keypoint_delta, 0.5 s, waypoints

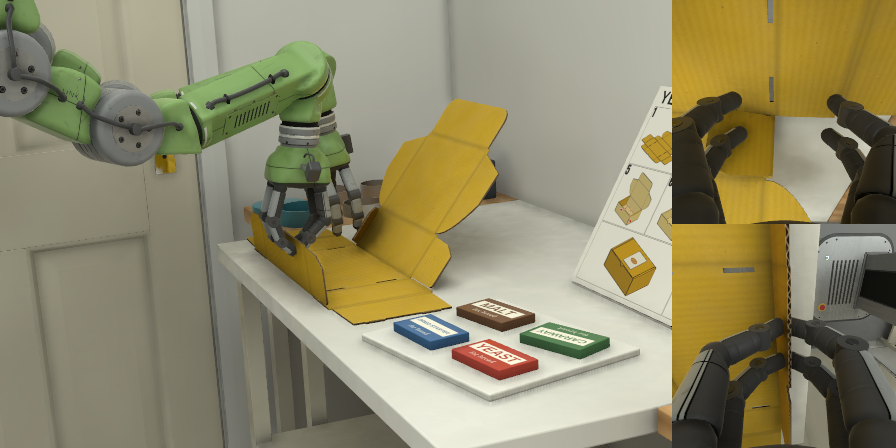R -90 406 1606, -12 99 -4, -94 -13 -33, 0, tips 19 -5 144, 18 7 145, -18 8 145, -18 -5 144. L -26 419 1815, 12 99 5, -34 -1 94, 76, tips 18 46 147, 18 -46 147, -18 -44 147, -18 46 147. Base. Camera 467, -2 23 97, 100 7 0

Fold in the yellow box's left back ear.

R499505499499501499499501499t500517491i500469480m500466476r500524487 L473470512499502489493501504t500496500i500506500m500505500r500494500 B499501500
